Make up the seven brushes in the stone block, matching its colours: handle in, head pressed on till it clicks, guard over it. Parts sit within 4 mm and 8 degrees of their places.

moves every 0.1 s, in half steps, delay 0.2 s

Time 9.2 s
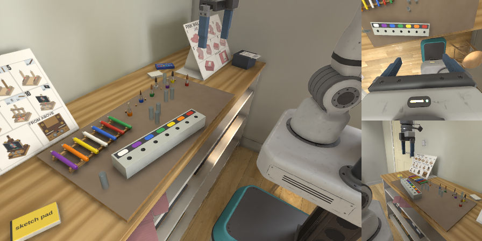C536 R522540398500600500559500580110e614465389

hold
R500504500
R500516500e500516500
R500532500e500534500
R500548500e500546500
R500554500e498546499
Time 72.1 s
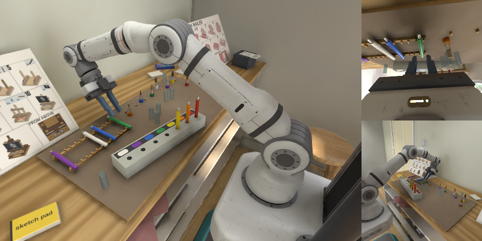C536 R445609406555577466552500585025e494538388

R500546500
R500534500
R500522500
R500510500500500500484
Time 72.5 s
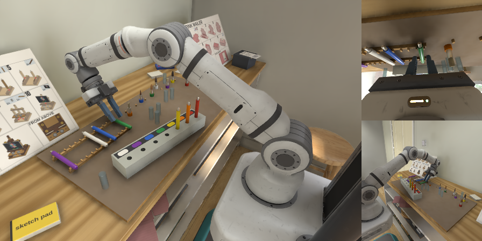C536 R445617406555576466552500585025e493541389

hold
R500500500
hold
hold
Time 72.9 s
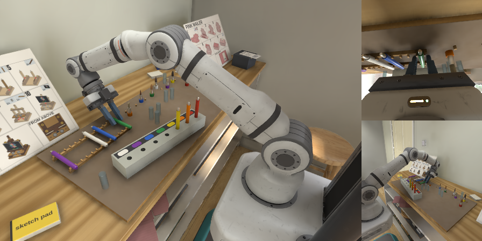C536 R445619406555576466552500585016e493542389

hold
hold
hold
hold
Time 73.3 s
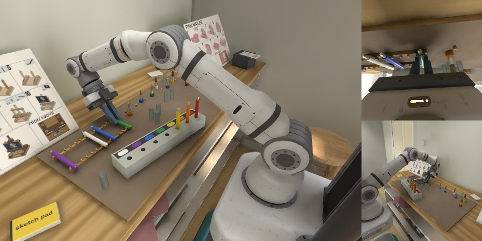C536 R445619406555576466552500585011e493542389

R502476501504502501500
R502454499507504504500
R507440496516508511500
R512448493525512515500
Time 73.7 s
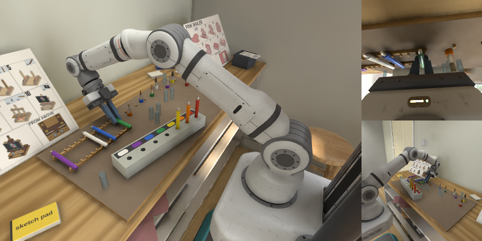C536 R445615406554578467553499585011e494539388

R520454489530516519500
R527460487532518519500
R532464484532518519500
R534468483530518519500
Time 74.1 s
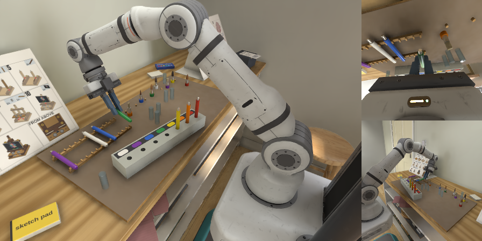C536 R449606404541589478562491578011e505522382

R536470481530516519500
R538472482531516517500
R539474480532516517500
R539476480532518519500
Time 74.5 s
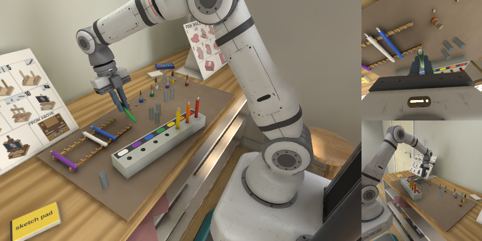C536 R456600401527596494572484567011e520507373

R539476480530516519500
R541476480530516519500
R541480478531516517500
R543480479532518517500
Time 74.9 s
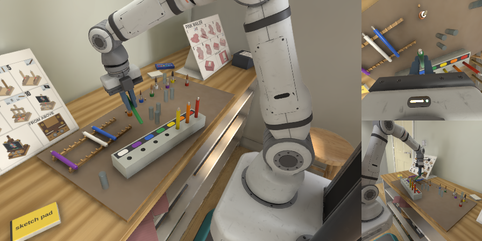C536 R464595397515598512582481554011e536498364

R541480478531518517500
R541480478531518517500
R543482479531516517500
R543482479530516519500
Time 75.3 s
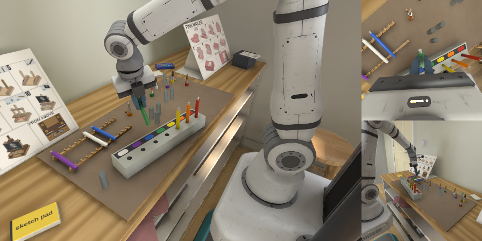C536 R472591392506594532590481539011e550493357

R543484479530516519500
R543486479530518519500
R543488479532518517500
R545490480532518517500
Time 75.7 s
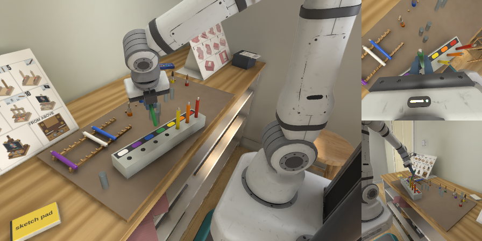C536 R481588388499586551596486526011e562491353

R544496477531518517500
R541504478530518519500
R531516486526514518500
R517526492521512514500
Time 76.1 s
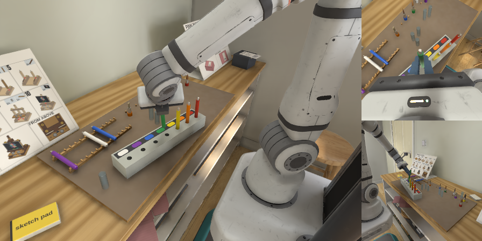C536 R490587384496572569599494512011e567491352

R507522498
R501510498506504502500
R502500501
R500500500500500500500
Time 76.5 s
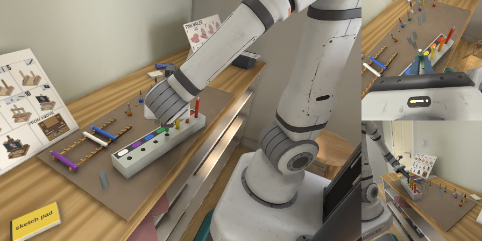C536 R492591383496565576600500506011e563491351

hold
hold
R500508500
R500518500
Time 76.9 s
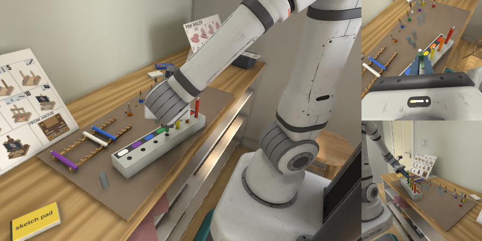C536 R492591383496565576600500506012e563491351

R500526500
R498526499
R500530500
R500534500
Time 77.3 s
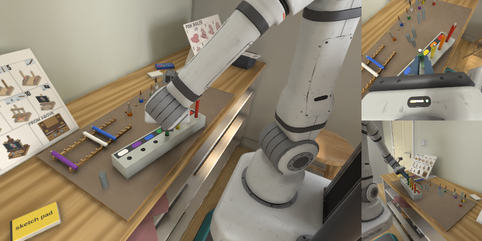C536 R492595383496565576600500506012e559491350

R500534500
R500528500
R500520500
R500512500
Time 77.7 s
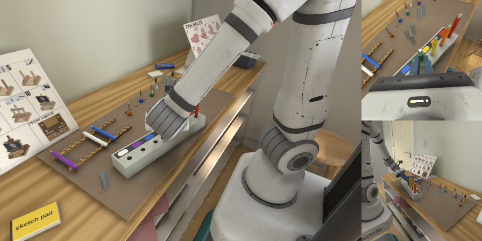C536 R492602383496565576600500506012e553492349

hold
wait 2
R500500500500500500513
R500498500
hold
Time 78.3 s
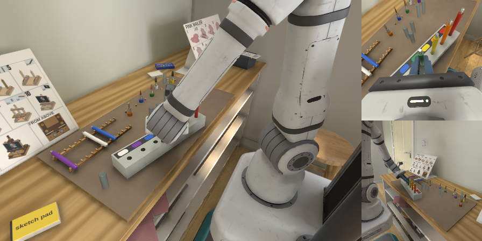C536 R492603383496565576600500506012e552493349

hold
hold
hold
hold
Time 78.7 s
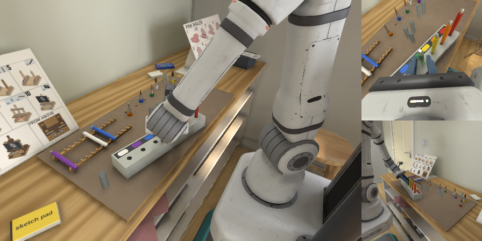C536 R492603383496565576600500506025e552493349

R500470500
R500440500497498497500
R501424498486492492500
R501428498475486487500
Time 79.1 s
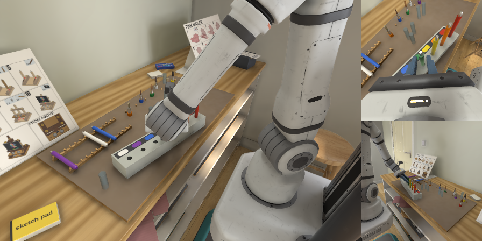C536 R492598383496565576600499506025e557492350

R492434500469482483500
R483440501468480481500
R462460504469480479500
R446484508468480481500
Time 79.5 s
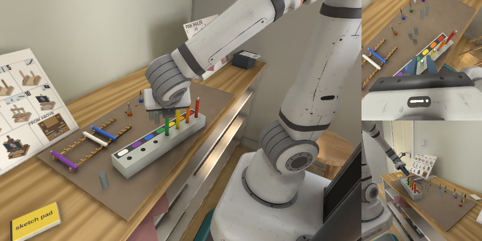C536 R490584382496579561598491518025e573490353

R437508509468480481500
R435520511468480481500
R435524509468480481500
R435526509468480481500
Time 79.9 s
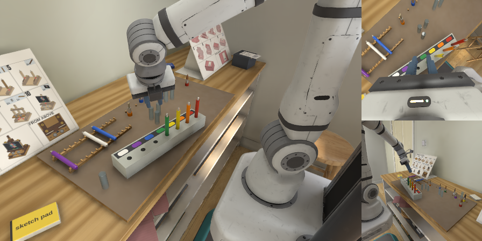C536 R479584384500591542593484534025e563491353

R437526509468480481500
R439526510468480481500
R438526507468480481500
R438524507468480481500
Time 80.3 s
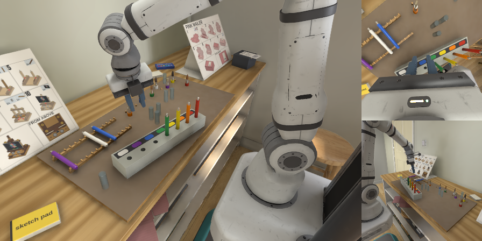C536 R466589386509597521584481550025e545494358

R437524509468482481500
R439524510468482483500
R439524510468482483500
R440524508468480483500
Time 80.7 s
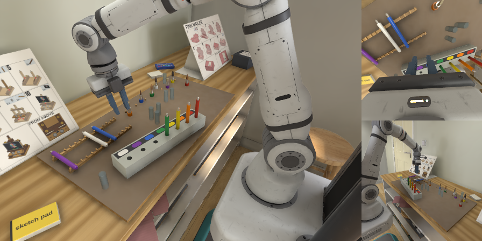C536 R454594388521598501575483564025e526503365

R440526508468480481500
R440528508468480481500
R446536508468482481500
R454544508470482481500
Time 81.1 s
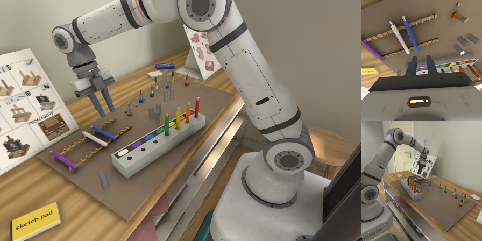C536 R441599389535592484563490577025e507518372

R474548503473484484500
R490546499477486487500
R502528501486492492500
R502512501
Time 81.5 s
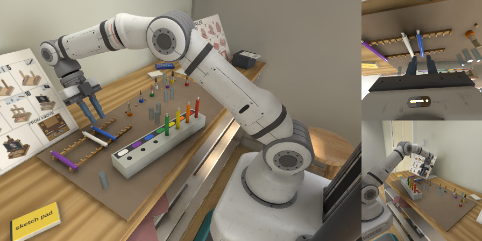C536 R435608390547583471553499585025e493535378

hold
hold
hold
R500516500
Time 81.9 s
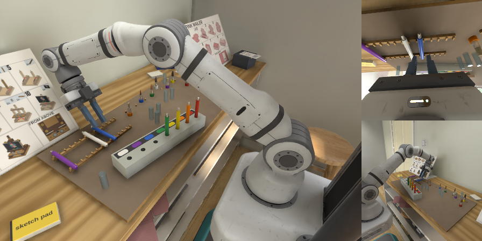C536 R435610390549582470552500586025e492537379

R500534500
R500546500
R500542500
R500530500
R500516500500500500484
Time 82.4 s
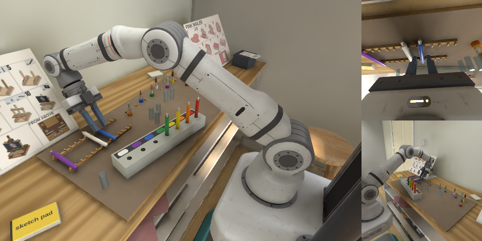C536 R435616390549582470552500585025e490539379

hold
R500502500
hold
hold
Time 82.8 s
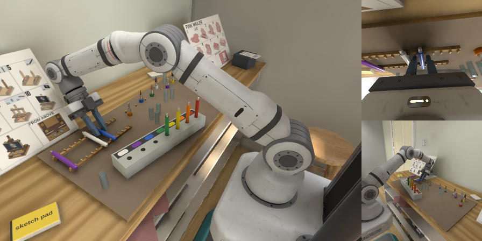C536 R435619390549582470552500585015e490540380

hold
hold
hold
R500476500503502503500
R502452499509504507500
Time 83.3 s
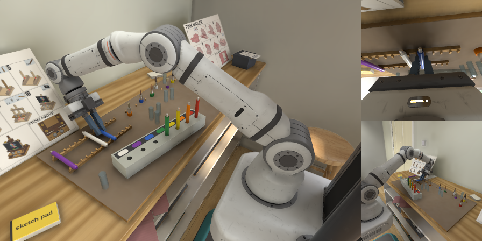C536 R435619390549582470552500585011e490540380

R510436494517510513500
R517442490526514520500
R525448486531516523500
R532452484531516523500
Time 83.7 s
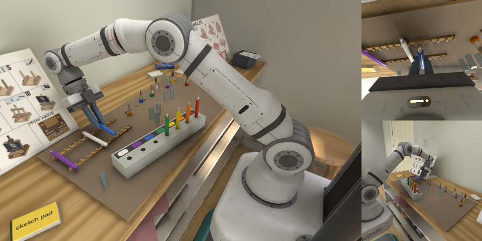C536 R437609389541588476557496582011e497528376

R536458481531518521500
R541462480531518521500
R542464477531516523500
R544466477531516523500
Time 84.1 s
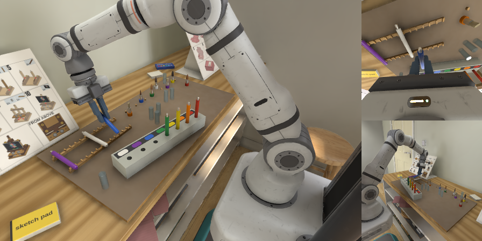C536 R444601386524597493568489573011e514511368

R544470477531518521500
R546472478531518521500
R546472476531516523500
R548472476531516523500
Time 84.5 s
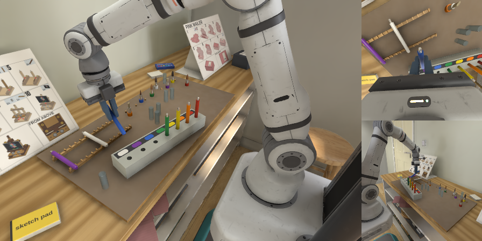C536 R452595381509599512578485561011e532499359

R548474476531518521500
R546476476531518521500
R548476476531518521500
R549476474531518523500
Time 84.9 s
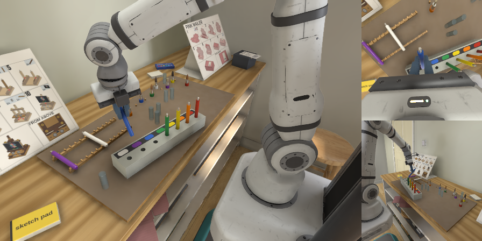C536 R462589377496594533586486548011e548493354

R551478475531518523500
R551482475529518521500
R551490475529518521500
R548498476529516521500
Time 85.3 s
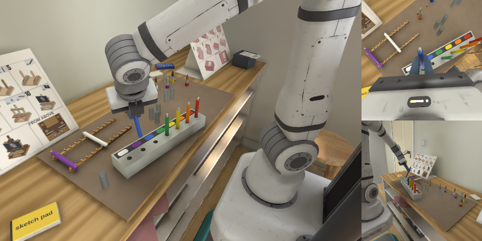C536 R472585371487584553593492535011e561491351

R536514481528514520500
R522526489522512517500
R507524496512508510500
hold
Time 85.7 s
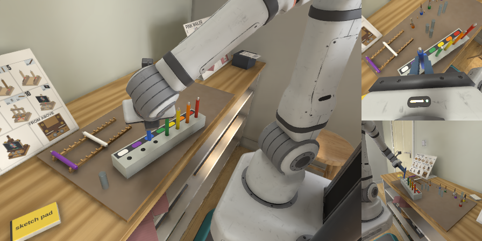C536 R479587368483570569597499525011e562491349

hold
hold
hold
R507504512508500500500
R512510524514500502500
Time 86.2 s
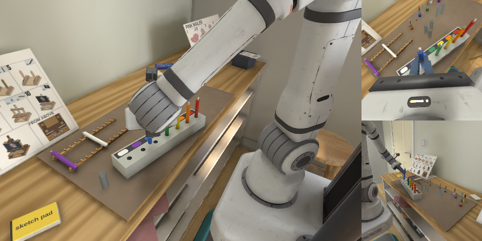C536 R480588367483569570597500524011e560491349

R517514530520500504500
R515514527517500505500
R512516518513500504500
R506518510
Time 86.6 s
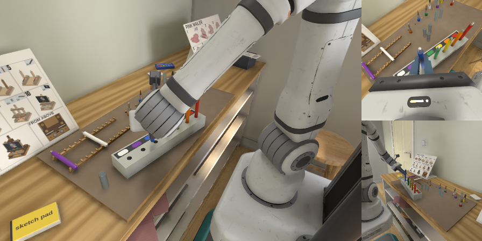C536 R482590372482561577597499524011e558492348

R501520504
R501524502
R500530500
R500534500
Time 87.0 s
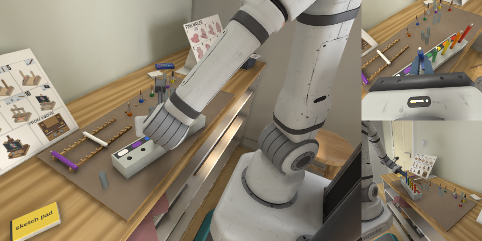C536 R483594374481558579597500524011e555492347

R500534500
R500530500
R500520500
R500512500
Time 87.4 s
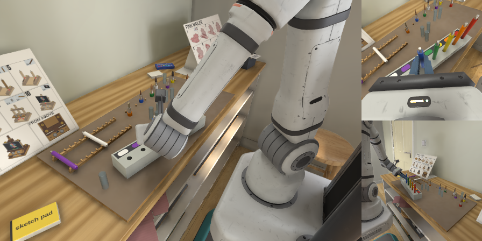C536 R483601374481558579597500524011e549494345

hold
hold
R500500500500500500513
hold
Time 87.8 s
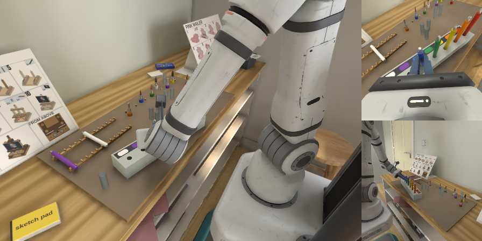C536 R483603374481558579597500524011e547494344

hold
hold
hold
hold
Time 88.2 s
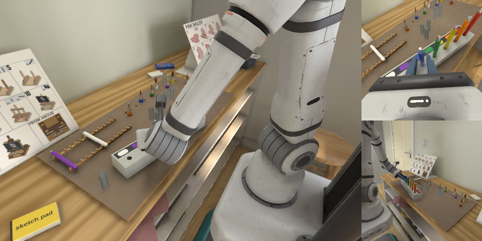C536 R483603374481558579597500524024e547494344

hold
R500470500
R500440500497498497500
R500420500488494492500
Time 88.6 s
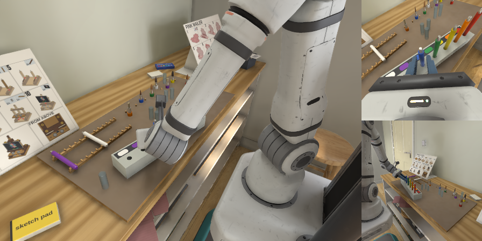C536 R483601374481558579597500524024e549494345

R498424499478490483500
R488428497472486480500
R475436493471484479500
R453462489471484479500
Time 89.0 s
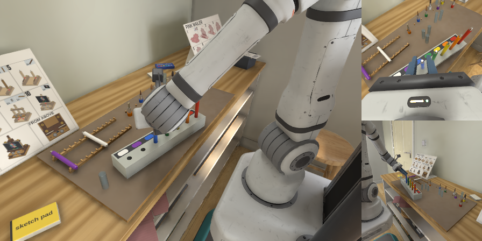C536 R482586373482569570595494530024e566491351

R433492485471484477500
R424514483471484477500
R424522483469484477500
R428524484469484479500
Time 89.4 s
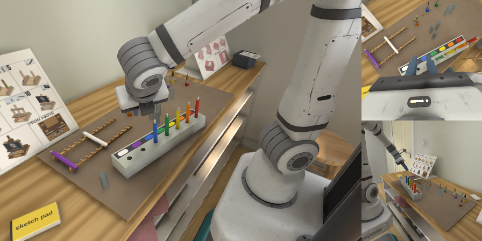C536 R471582371487584553590488542024e561491351

R425526485469482479500
R426526483469482479500
R426526483469484479500
R428526484471484477500
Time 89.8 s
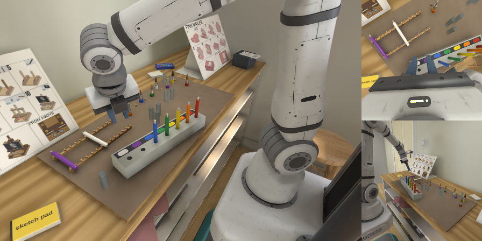C536 R456587368496595532582485555024e544494352

R428524484471484479500
R428524484469484479500
R428524484469484479500
R428526484469484479500
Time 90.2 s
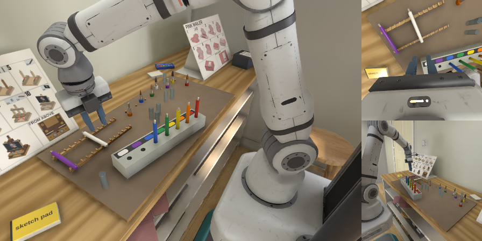C536 R442592364509599512573486566024e524503354

R428526484471484479500
R428524484471484479500
R428526484471484477500
R433536485469484477500
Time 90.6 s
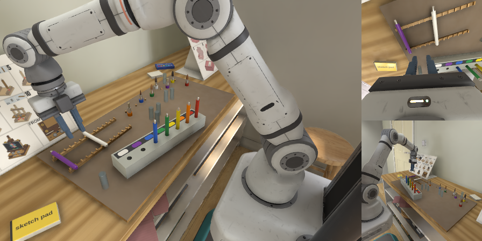C536 R427597361523597493564490577024e504518358

R443546488469484479500
R467550493474486482500
R487546496481490486500
R501528498490496493500
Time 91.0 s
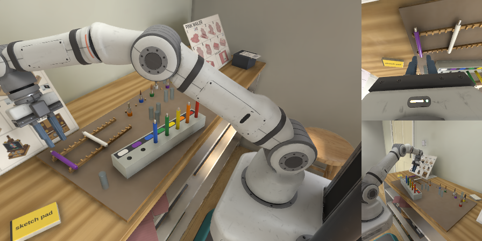C536 R416606359539589477554498584024e485542362

hold
R502500499
R501500498500500500500
hold
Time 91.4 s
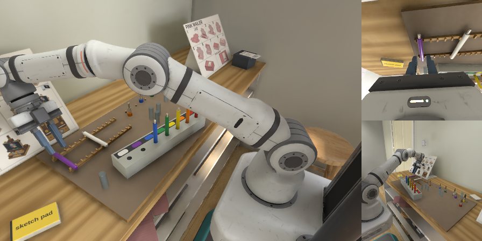C536 R416609358542587474552500585024e483547363

hold
R500516500
R500534500
R500546500
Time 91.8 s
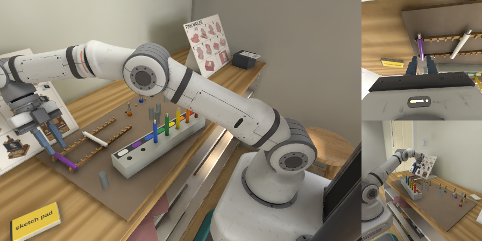C536 R416610358543587474552500585024e483547363

R500542500
R500528500
R500516500500500500485
R500506500
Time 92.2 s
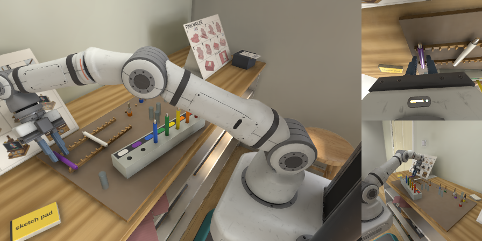C536 R416619358543587474552500585024e482549363

hold
hold
hold
hold
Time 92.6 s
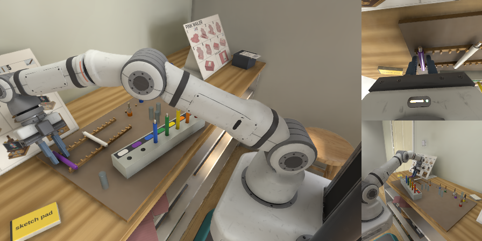C536 R416619358543586474552500585023e481550363

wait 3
R500500500500500500497
hold
hold
R502474501503502503500
R504448499507504506500
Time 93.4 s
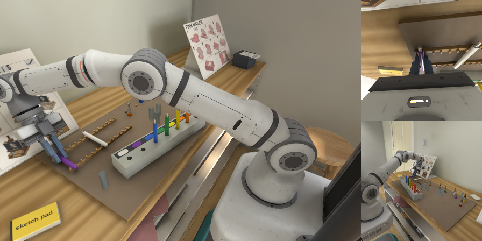C536 R416619358543586474552500585012e481550363

R515432500517508515500
R525438499523512521500
R540444499528514525500
R550452500528516525500
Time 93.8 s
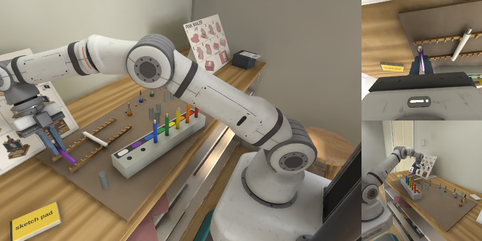C536 R418609358534592480556497582012e489535360

R556460501530516525500
R560464500530516525500
R562468501530514525500
R563470499528514525500
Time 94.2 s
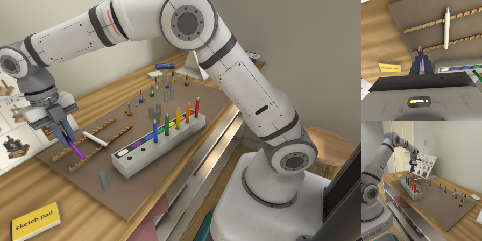C536 R429600358516599497566491574012e508514355

R563472499528514525500
R565474500528516525500
R565476500528516525500
R565478500528516525500
